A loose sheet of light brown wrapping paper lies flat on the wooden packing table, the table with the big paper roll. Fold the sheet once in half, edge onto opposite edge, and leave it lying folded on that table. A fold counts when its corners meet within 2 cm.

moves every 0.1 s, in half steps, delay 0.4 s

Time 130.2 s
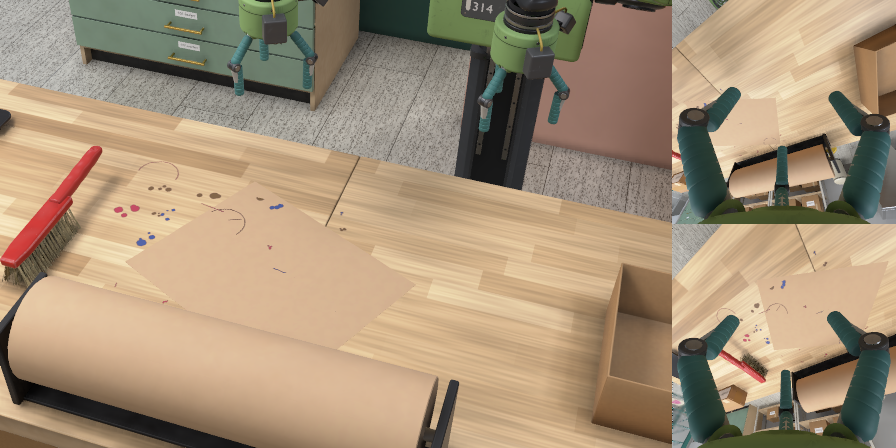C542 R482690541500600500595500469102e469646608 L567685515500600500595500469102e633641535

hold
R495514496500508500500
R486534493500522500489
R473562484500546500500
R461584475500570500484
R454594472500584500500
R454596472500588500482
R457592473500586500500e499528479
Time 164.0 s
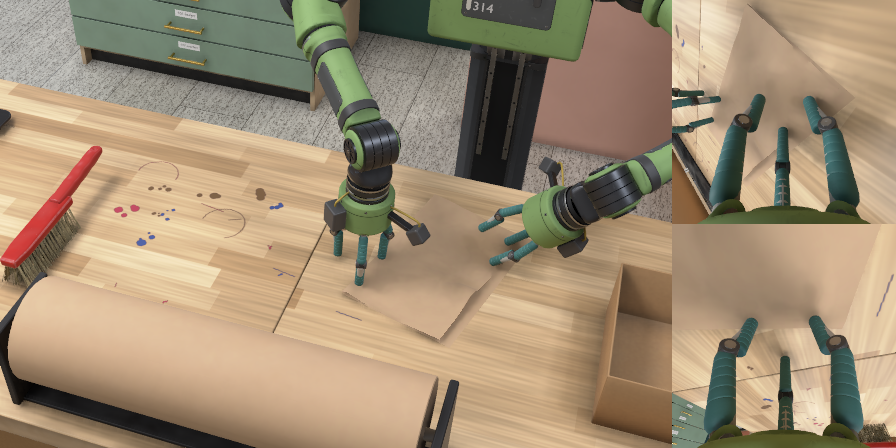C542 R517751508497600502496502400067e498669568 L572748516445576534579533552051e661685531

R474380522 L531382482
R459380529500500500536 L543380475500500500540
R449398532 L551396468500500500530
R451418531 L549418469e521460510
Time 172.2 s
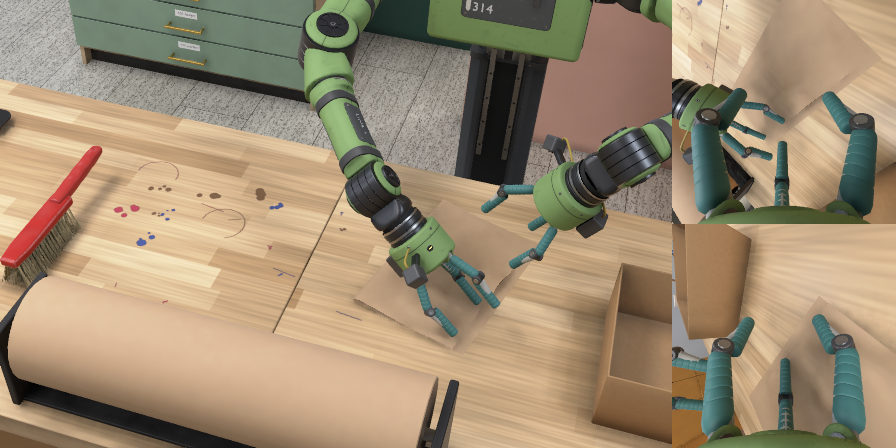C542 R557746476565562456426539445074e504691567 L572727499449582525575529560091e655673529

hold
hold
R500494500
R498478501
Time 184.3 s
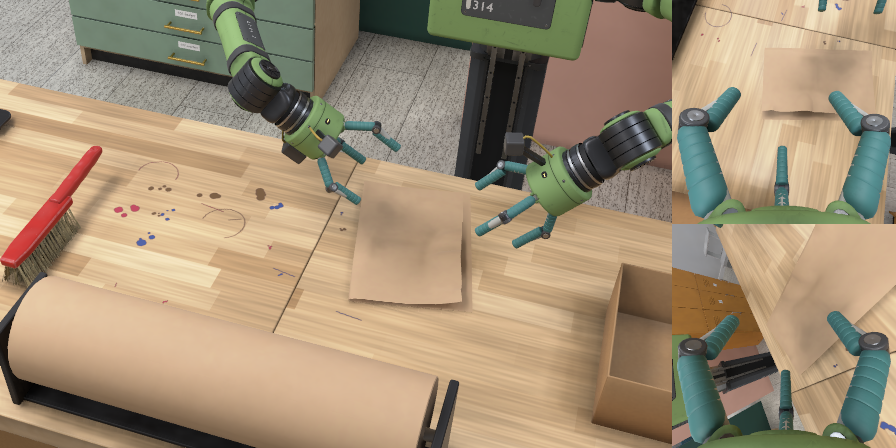C542 R519721529578561491460539417102e465677603 L562717496431572507474466590102e660668530

hold
hold
R515512498 L499500498501498502496
R533524496500500500493 L501500497499496503491
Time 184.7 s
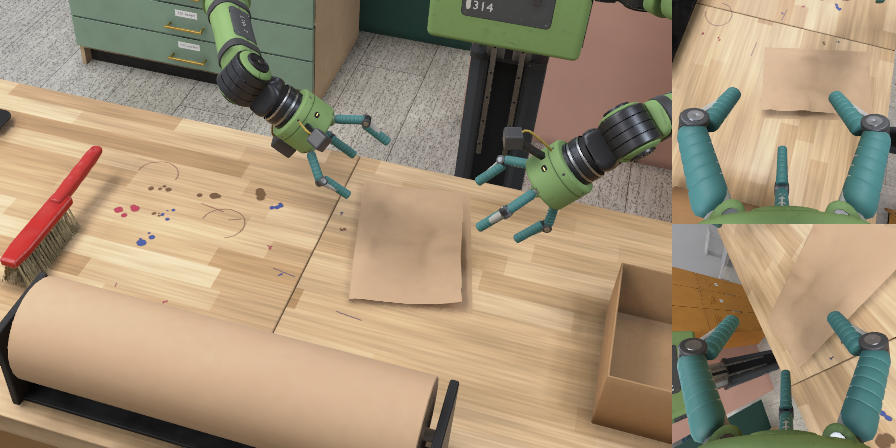C542 R518720529579561492460540417102e465677603 L562717496431572507473465590102e660668530

R553548494 L501502497499492503500
R562566493500500500491 L502504496499492503495
R562584493 L500506496499492503500
R558592494 L498508494500492504494
R544590495 L497510495500492504500
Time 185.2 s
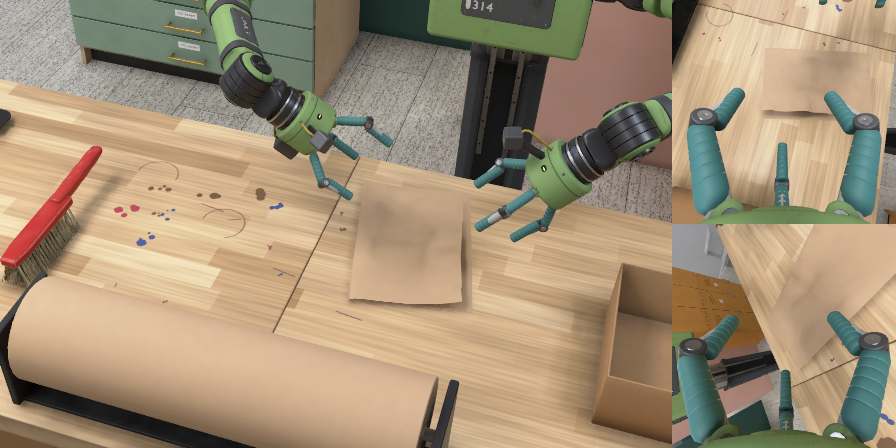C542 R521722529579561492460540417097e465678602 L562717496430571506472465590093e660668531

R531582497 L497512495500490504492
R515564498 L497514495499490503500
R507546500 L496518493499488503490
R503526501 L495522492500488504500
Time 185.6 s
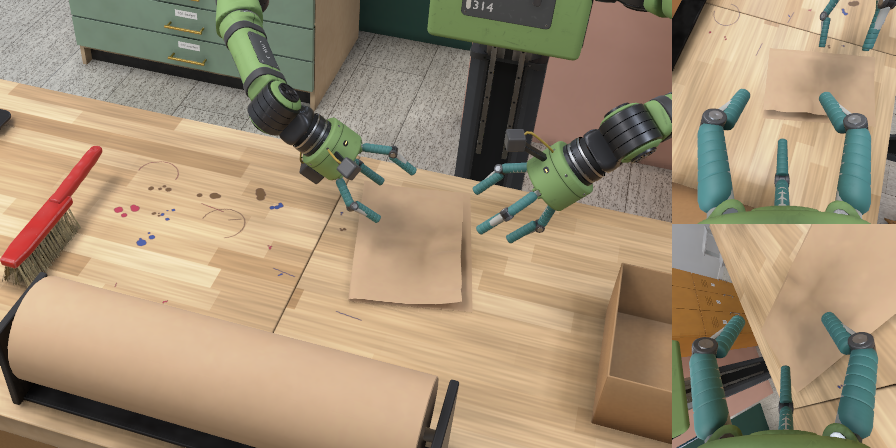C542 R531736528579561492461540417092e468685597 L562718495429570503469465588082e661668531

R500512500 L494526490500486504491
R502506499499508503500 L494530490500486504500e494498499
R502506496501516502500e490490511 L491534489500488504495e489490498
R503504493500526500500 L486534490499488506500e486486497
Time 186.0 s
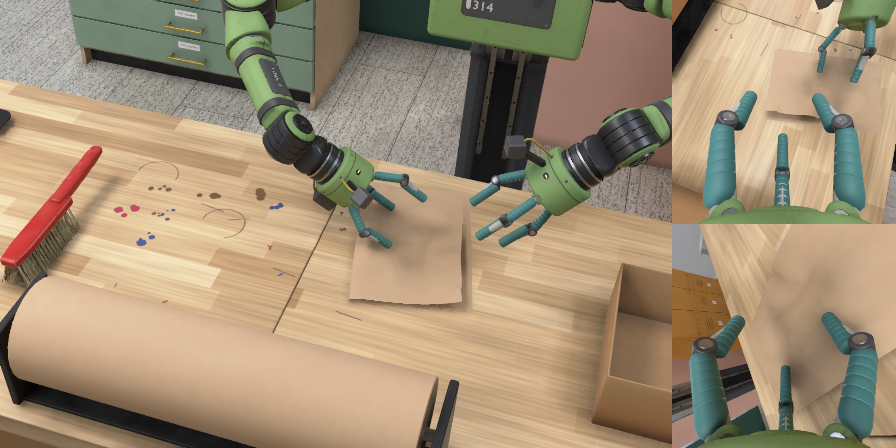C542 R534746527579561492461540417092e470690596 L561720494427569498464464586064e662669531

R505504492500532500500 L483534492500490504497e480490494
R506506491500538500500 L482536495499490503500e480494494
R506506491500542500500 L479536497499492503500e473500491
R506506491500544500500 L476538499e471498492
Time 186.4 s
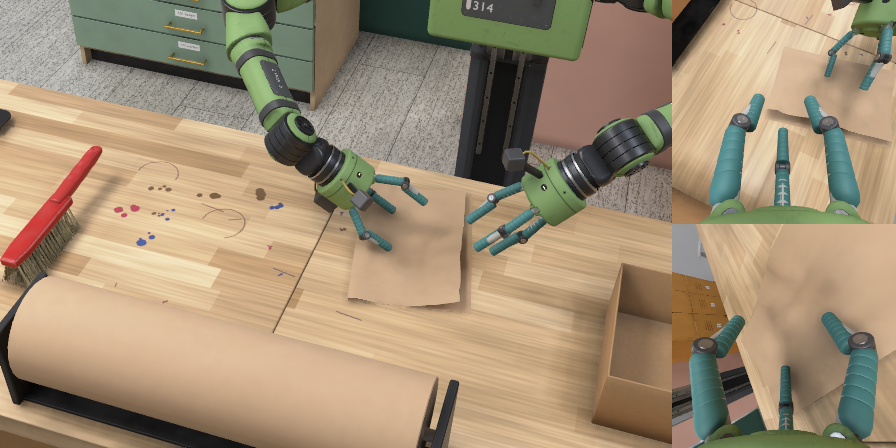C542 R534747527578562488456539419093e469688597 L560725493426567493459463583051e660669531

R505506492500542500500 L472542501499494503500
R503506493500536500500 L470546505
R502504496502530499497 L470544505500496500497
R502504499502518499509 L479532504500498500500
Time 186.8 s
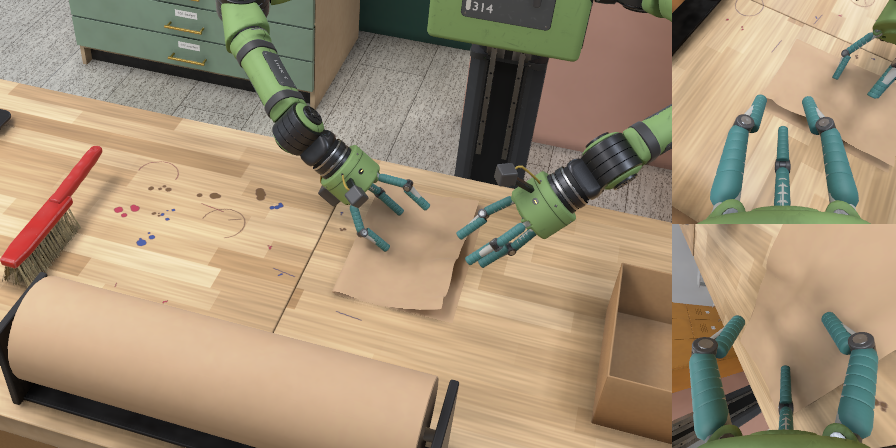C542 R535747525573562471440539430093e466686602 L557731492425565489455462581048e656668529

R502504499 L488518500
hold
hold
hold
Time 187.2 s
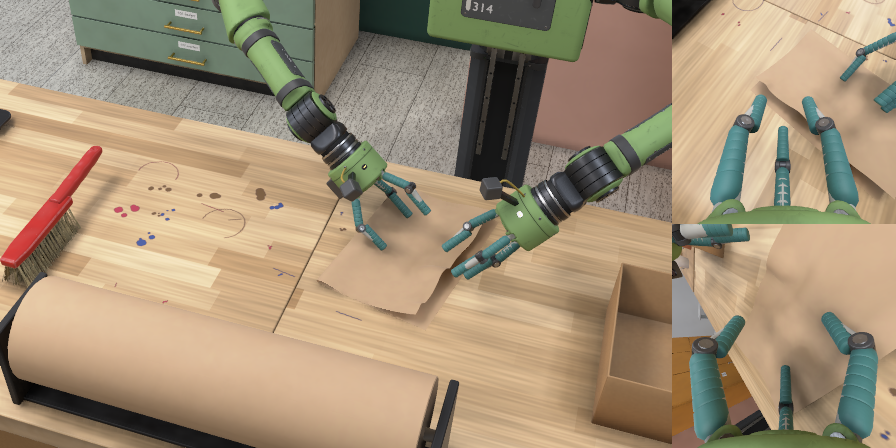C542 R536747524566561457427539443090e465682603 L552738493425564487453462580045e651670528

hold
hold
hold
hold
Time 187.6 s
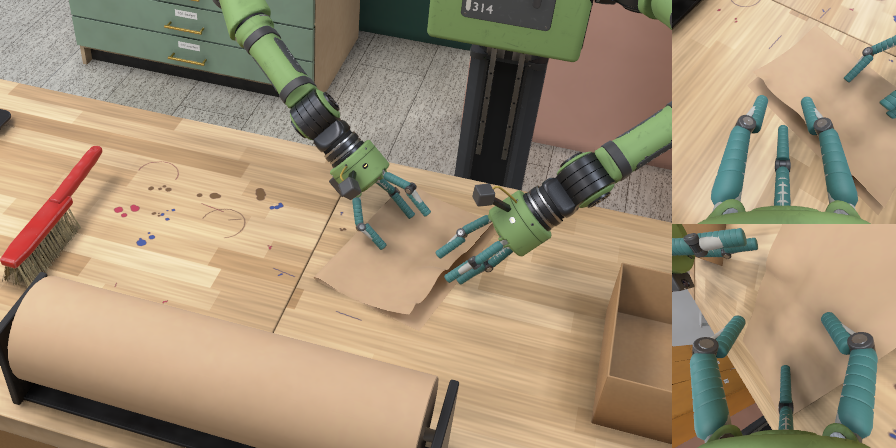C542 R536747524566561456426539445092e465681603 L551739493425564486453462580045e650670528

L487514501
L476524503e468502494
L467530504
L466522503
L467514497
L468510494
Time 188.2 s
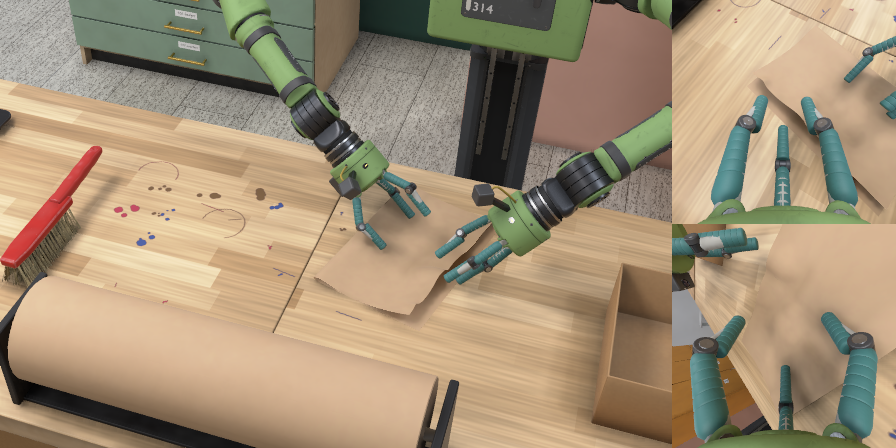C542 R536747524565561456426539445092e465681603 L550741493425564487453462580045e648671527

L468504487499500503500
L467500481499500506500
L467496474499500510500
L467498471499500513497
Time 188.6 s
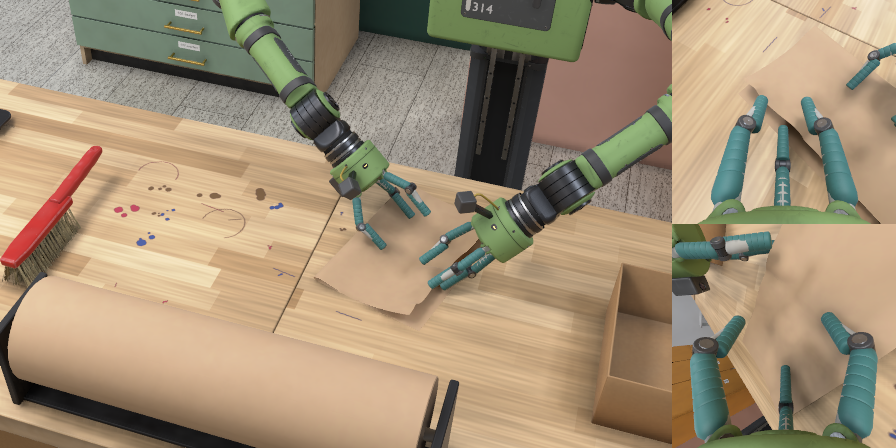C542 R536747524565561456426539445092e465681603 L544744493425564487453462580045e642672526

L468498473497500514500
L472500478497500514491
L475500483499500513500
L480502487499500513493
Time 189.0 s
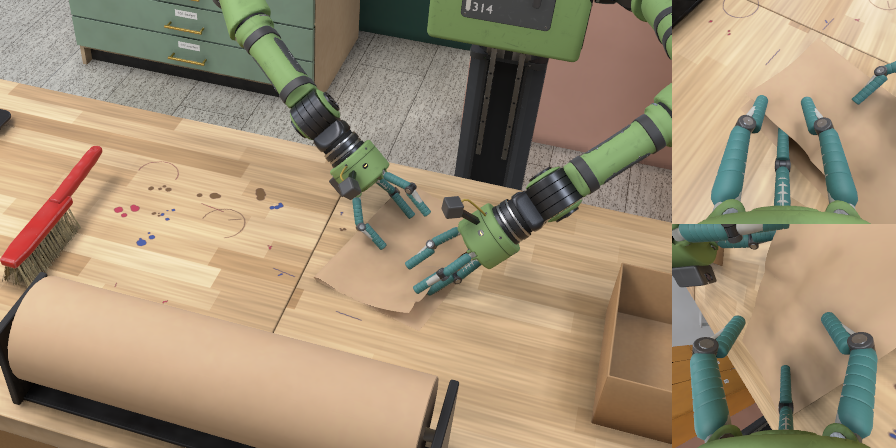C542 R536747524566561456426539445092e465681603 L539744490422561486455460580043e639678526

L482504490498500511500
L485506491496498512492
L486506493498498511500
L488508493498498511500
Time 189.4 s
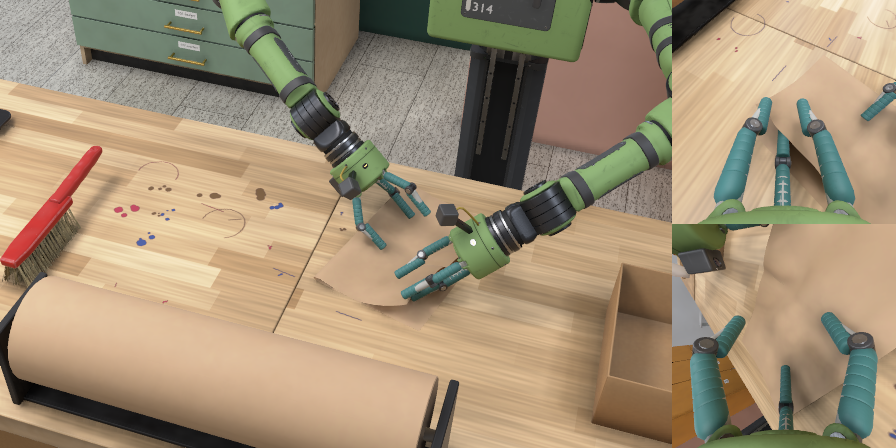C542 R536747524566561456426539445092e465681603 L534744487417555486458458581028e638686527

L491506494498500508500
hold
hold
L500500500
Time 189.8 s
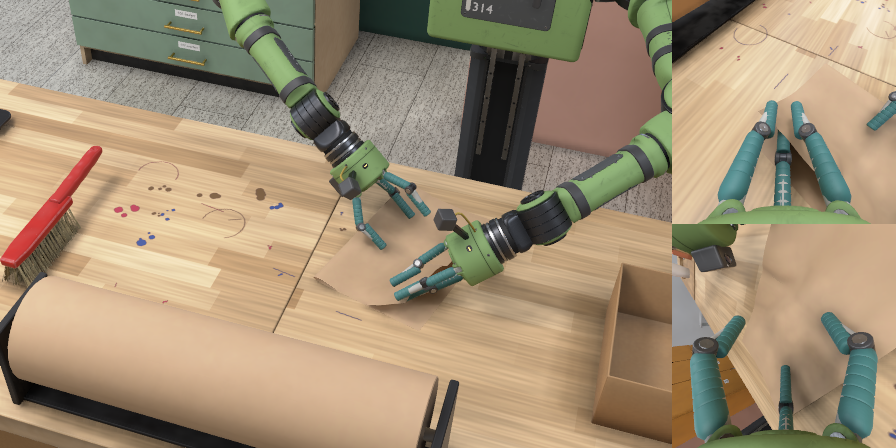C542 R536747524566561456426539445092e465681603 L532744486414549484460456581020e637692528

hold
hold
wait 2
L497502495500486500500
L496502493500474500497
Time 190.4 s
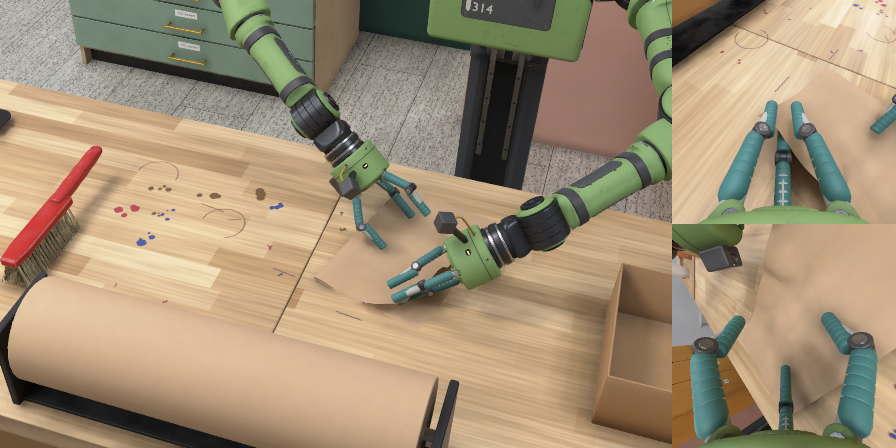C542 R536747524566561456426539445092e465681603 L531745485413547484462456581020e637695528

L496502493501470502500
L500504493500476500491
L503508493502484499500
L505510497502492499491
L503512498
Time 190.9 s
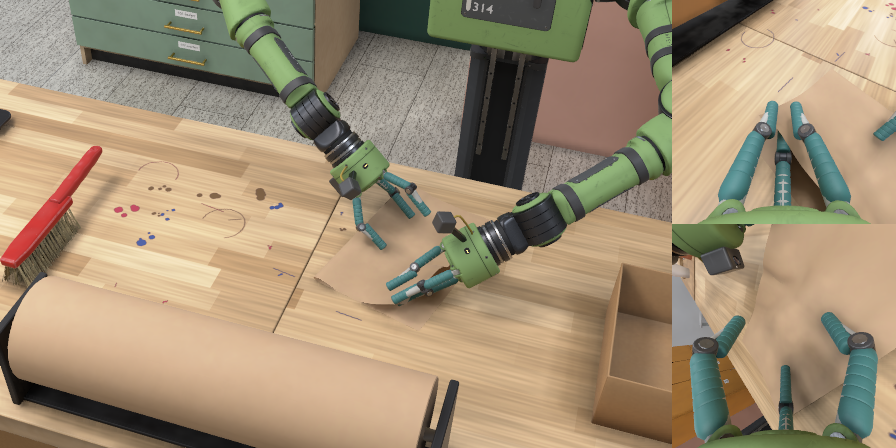C542 R536747524565561456426539445092e465681603 L531745485415547475453456577017e636689527

L503510501500500500500
L500508500
L500504500
hold
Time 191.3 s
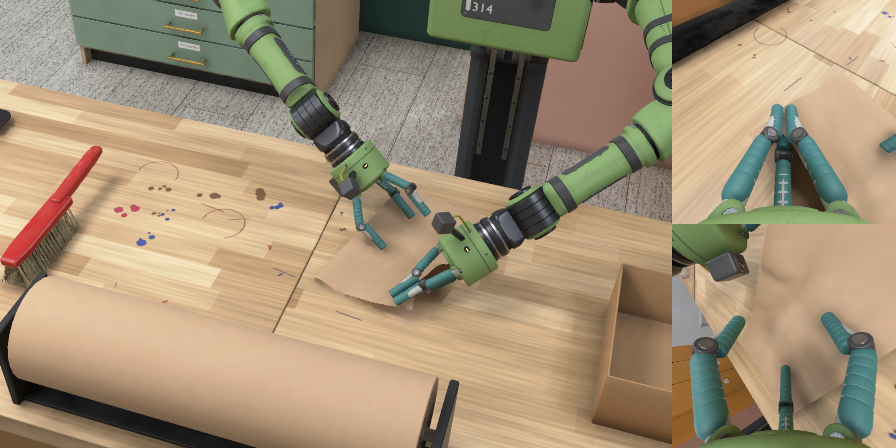C542 R536747524566561456426539445092e465681603 L531746484417547470448456573004e634685527

hold
hold
hold
hold
hold
